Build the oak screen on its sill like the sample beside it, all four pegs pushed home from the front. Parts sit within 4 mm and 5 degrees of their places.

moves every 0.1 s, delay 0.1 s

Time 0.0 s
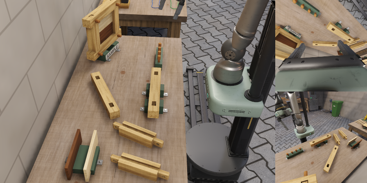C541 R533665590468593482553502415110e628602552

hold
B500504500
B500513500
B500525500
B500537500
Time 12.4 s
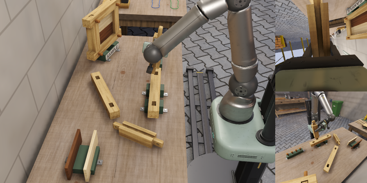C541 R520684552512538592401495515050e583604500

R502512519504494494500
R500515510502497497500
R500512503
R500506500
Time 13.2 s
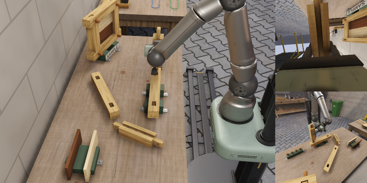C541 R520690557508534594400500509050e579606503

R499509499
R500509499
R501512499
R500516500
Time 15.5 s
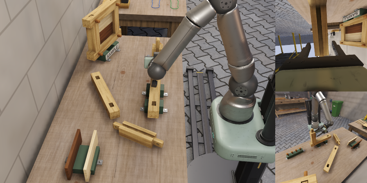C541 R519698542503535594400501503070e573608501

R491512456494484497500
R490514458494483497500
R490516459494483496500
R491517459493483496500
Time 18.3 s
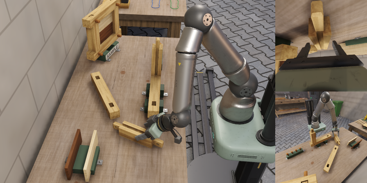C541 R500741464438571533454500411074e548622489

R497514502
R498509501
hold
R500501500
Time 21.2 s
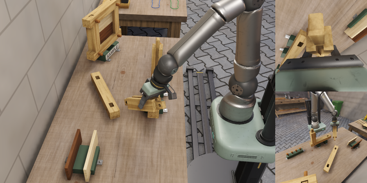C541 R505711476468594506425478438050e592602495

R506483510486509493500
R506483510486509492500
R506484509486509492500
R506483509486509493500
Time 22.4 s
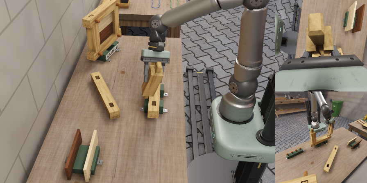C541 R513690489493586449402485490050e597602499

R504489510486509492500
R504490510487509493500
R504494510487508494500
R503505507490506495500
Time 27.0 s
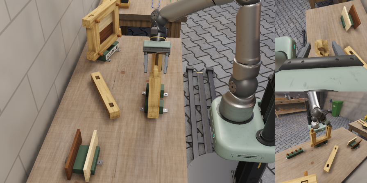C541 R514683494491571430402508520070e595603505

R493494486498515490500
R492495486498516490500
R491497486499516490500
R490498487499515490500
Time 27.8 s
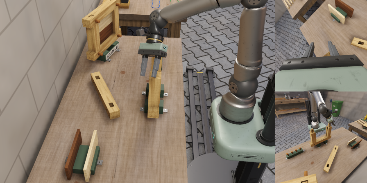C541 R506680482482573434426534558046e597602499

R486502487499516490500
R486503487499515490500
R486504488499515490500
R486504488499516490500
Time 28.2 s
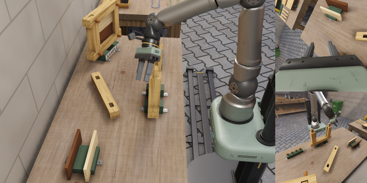C541 R500681477479575438448545573046e595602499

R485504488499516490500
R485504488499515490500
R484505488499515490500
R484506488499516490500
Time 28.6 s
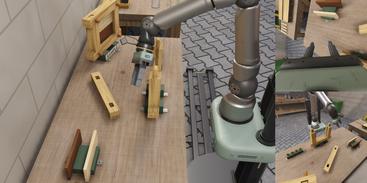C541 R494683471477578442474552581046e592603502

R484506488499516490500
R484506488499515490500
R484507487499515490500
R483507488499516490500
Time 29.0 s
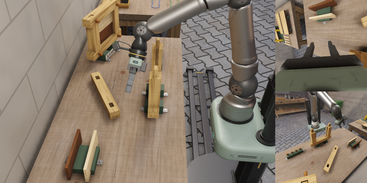C541 R486686465476582447506555583046e583605506

R483507488499516490500
R483508488499516490500
R483508487499516490500
R482509488499515490500
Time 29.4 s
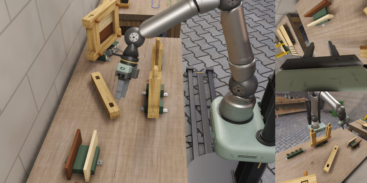C541 R479689460477584452531554578046e577607506

R482509488499515490500
R482510488499516490500
R482510488499516491500
R481510488499515491500
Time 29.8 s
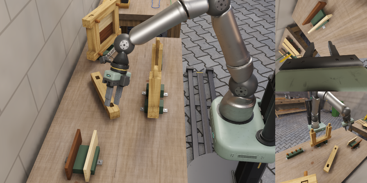C541 R470694454479587456559547565046e564612503

R480511488499515490500
R480512488499516490500
R480512488499516490500
R480512488499515490500
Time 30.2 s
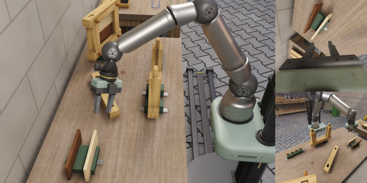C541 R461699449483590459579537548046e553618498

R478514488499515490500
R478514488499516490500
R477515488499516490500
R477516488499515491500
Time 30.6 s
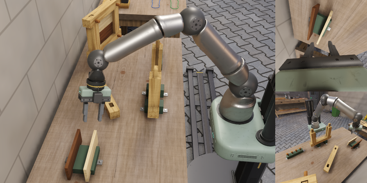C541 R451705443488592462593523527046e541628492

R476518488499515491500
R475518488499515490500
R474519488499515490500
R475520488499514491500
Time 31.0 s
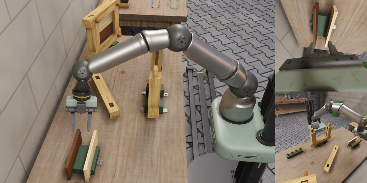C541 R440713438494593463600508504046e529642485

R480523489499511494500
R485524491500508496500
R492518493500504498500
R497513495
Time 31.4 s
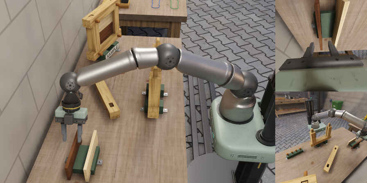C541 R434723434496593463600501492046e522656479

R499506498
R500502500500500500500
hold
hold
R499506499
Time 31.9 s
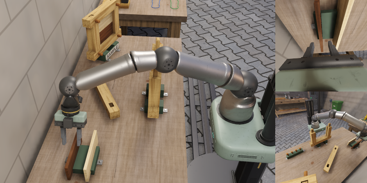C541 R433725433496593463600501492046e522657479

R499513497
R500520495
R500523495
R499521495
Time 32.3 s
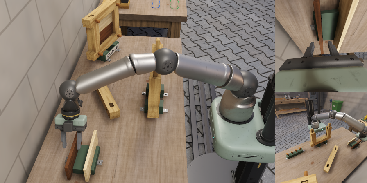C541 R433730432496593463600501492046e521659478

R499517495
R499512497
R500507498
R500503499
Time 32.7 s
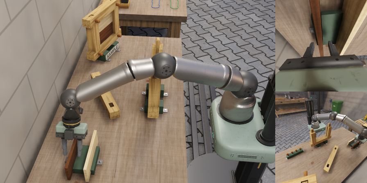C541 R433738430496593463600501492046e520663477

R500501499
R500501500500501500460
R500500500500501500460
R500499500500500500460
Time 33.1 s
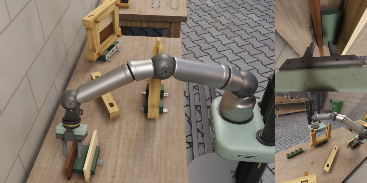C541 R433738430496593463600501491026e520663477

R500500500
hold
hold
R500491500
R501480501
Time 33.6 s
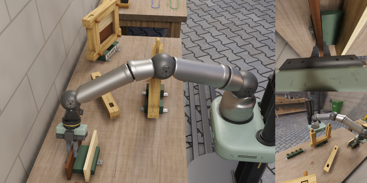C541 R433738430496593463600501491012e520662477

R504467505
R510460511e510471512
R519460520
R526466528
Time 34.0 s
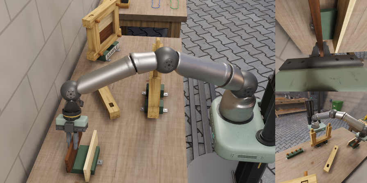C541 R435726432496593463600501491012e523655480

R530470532
R532473534
R532474534
R532474535
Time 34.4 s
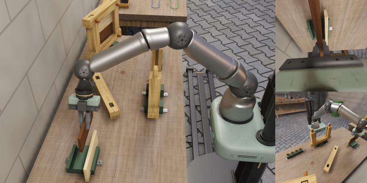C541 R448712446495593463600501491012e535635490

R532474535
R532474534
R532475534
R532475535
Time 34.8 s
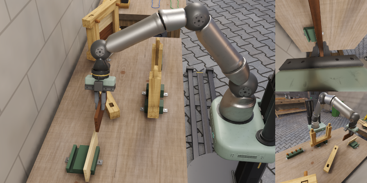C541 R464699463495593463600501491012e554618498

R532474535
R532474534
R532474534500499499500
R532474535
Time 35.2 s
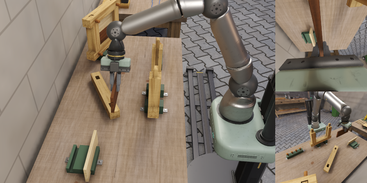C541 R476690476496593463600501491012e566611501

R531474535500500499500
R532474534
R532475534
R532475535
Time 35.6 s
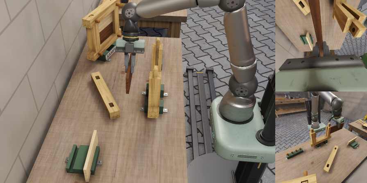C541 R492677493496593463600500491012e583604501

R531474535
R531474534
R531476533
R530478533
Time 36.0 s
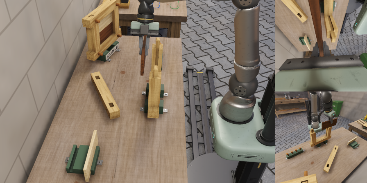C541 R506666508496593463600500491012e594602499

R526485529
R521494523
R512503514
R506507507
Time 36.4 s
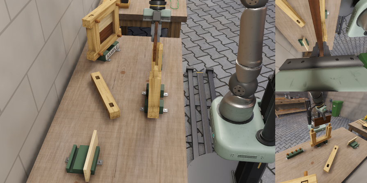C541 R517661520497593463600500491012e598602498

R501506502
hold
R500500500
hold
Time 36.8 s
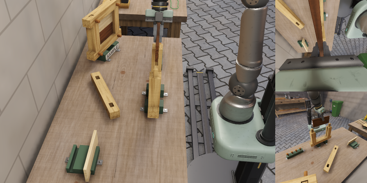C541 R517663521497593463600500492012e598602498

R500501500
R499508500
R499516500
R500523500
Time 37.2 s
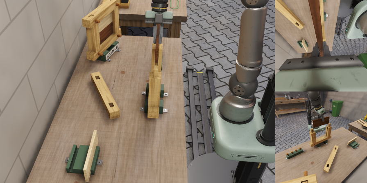C541 R517667521497593463600500492012e597602499

R500526500
R500521500
R500514500
R501511500
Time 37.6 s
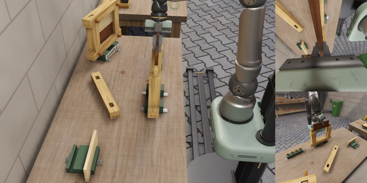C541 R517675521497593463600500492012e596602499

R500513500
R500520500
R500528501
R500533501
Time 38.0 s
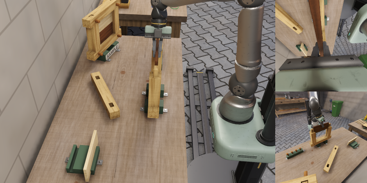C541 R517683521497593463600500492012e595602500

R500535500
R500536500
R500536500
R500535500
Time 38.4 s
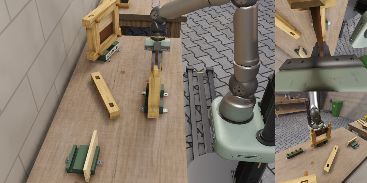C541 R517701521497593463600500492012e589604504

R500534500
R500529500
R500522500
R500514500
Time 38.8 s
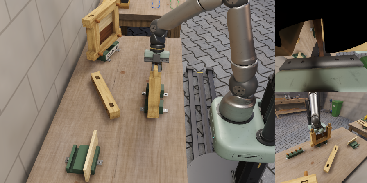C541 R517714521497593463600500492012e583606508

R500508500e498502506
R500503500
hold
hold
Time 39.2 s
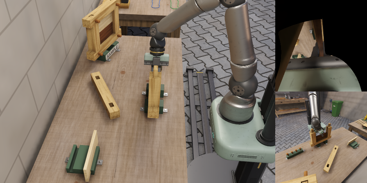C541 R517717521497593463600500492012e582606510

hold
R500500501500500500524
hold
R501500500
hold
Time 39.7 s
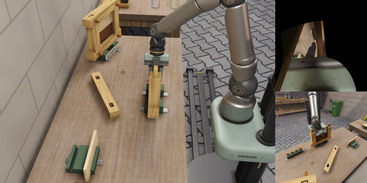C541 R517717521497593463600500492036e582606510

R500500500
hold
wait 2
R500492500
R500481500
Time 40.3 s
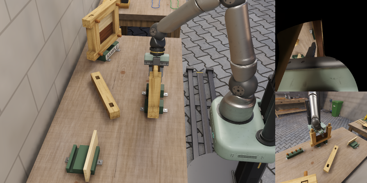C541 R517717521497593463600500492036e582606510

R500469500
R500459500
R500452499
R499450499500500500510
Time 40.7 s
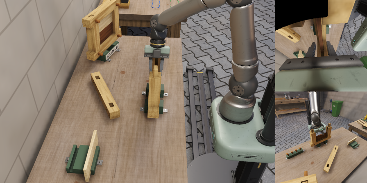C541 R517701521497593463600500492036e590603504

R497451498
R492455494
R479473483
R466493473
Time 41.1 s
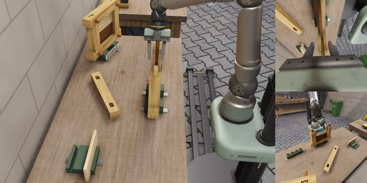C541 R514681519496593463600500491046e593602501

R462506467
R463510465
R465512465
R466514464
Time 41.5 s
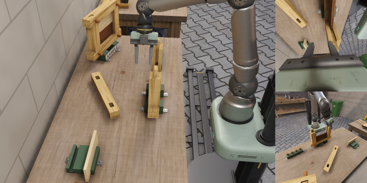C541 R500682506497593463600500492046e586604502

R468515463
R469516463
R470517463
R471518462
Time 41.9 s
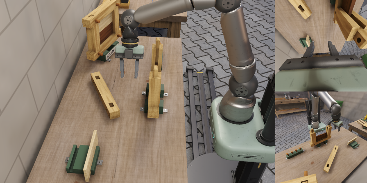C541 R486689490497593463600500492046e574608503

R473519462
R473520461
R474520460
R475520461501500500500
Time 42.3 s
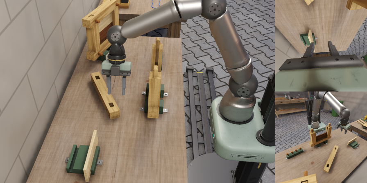C541 R472698470497593463600500492046e558615499

R476520461e471519490
R476522461
R476522461
R477522460
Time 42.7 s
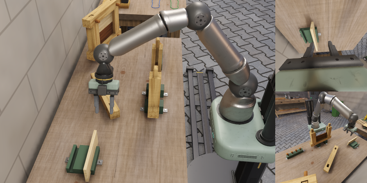C541 R463707455498593464600499492046e548622495

R479523462
R481523466
R486522473500500501500
R491521481
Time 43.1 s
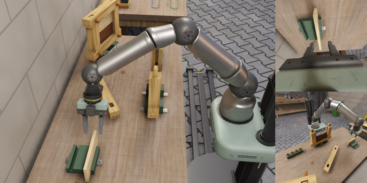C541 R453717438498593464600499492046e536633486

R495516488
R497511494
R499506498
hold
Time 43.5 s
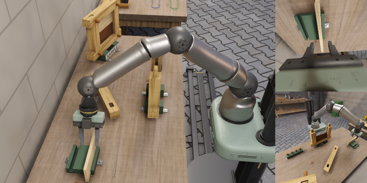C541 R451724432497593464600500492046e532639483

R501500500
hold
R500501500
R499506498
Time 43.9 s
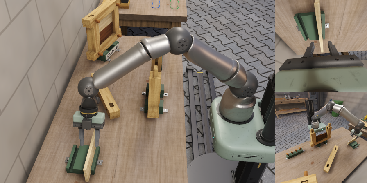C541 R451725432497593464600500492046e532639483

R500512497
R500519495
R500523494
R499521495
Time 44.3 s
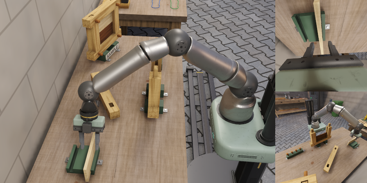C541 R451730431497593464600500492046e531641482

R499517496
R499512497
R500508497
hold
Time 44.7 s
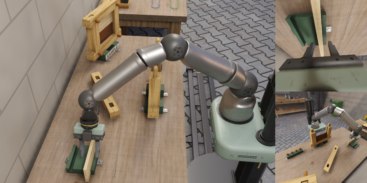C541 R450737429497593464600500492046e528644480

R500501500
R500500501500500500460
R500500500500500500460
R500500500500500500463
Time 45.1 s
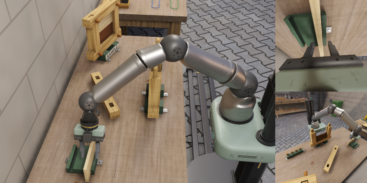C541 R450738428497593464600500492022e528645480

hold
hold
hold
R500491500
R501481500
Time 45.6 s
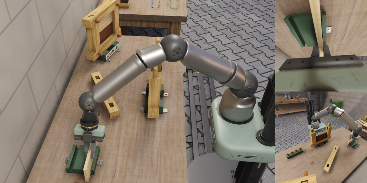C541 R450737428497593464600500492012e529644480

R503468503
R506460509
R513459519
R520463527
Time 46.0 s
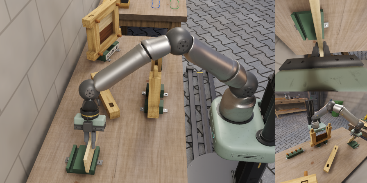C541 R453721433497593464600500492012e535635483

R524467532
R525470534e528472522
R525471535
R525471535
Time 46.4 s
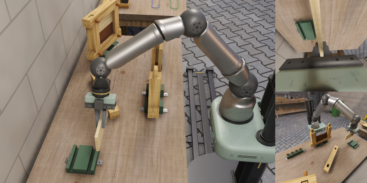C541 R463709446496593464600501492012e545625490

R526471534
R526472535
R525472535
R525472535
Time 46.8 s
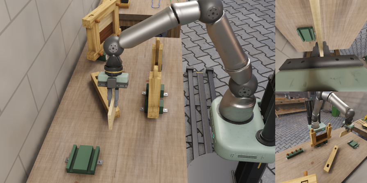C541 R474697461496593464600501492012e559614496

R526472535
R526473535
R525473536
R525473536
